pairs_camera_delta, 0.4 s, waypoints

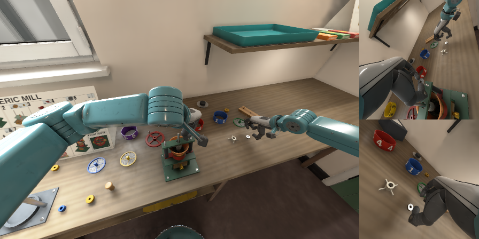R 364 68 618, -1 68 73, -27 -71 65, 19, tips 17 23 106, 17 71 107, 6 43 74. L 40 50 431, 2 68 73, -49 64 -59, 6, tips 18 -32 107, 18 -60 108, 7 -45 62. Base. Head 0 45. Camera 523, 0 -71 -71

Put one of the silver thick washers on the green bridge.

R: thumb thumb_x=+0 thumb_y=+0 thumb_z=+1 index index_x=+0 index_y=+0 index_z=+0 middle middle_x=+0 middle_y=+0 middle_z=+0 | L: position x=+0 y=+4 z=+7 grip=-6 thumb thumb_x=+0 thumb_y=-3 thumb_z=-2 index index_x=+1 index_y=+6 index_z=-3 middle middle_x=+0 middle_y=+0 middle_z=+0
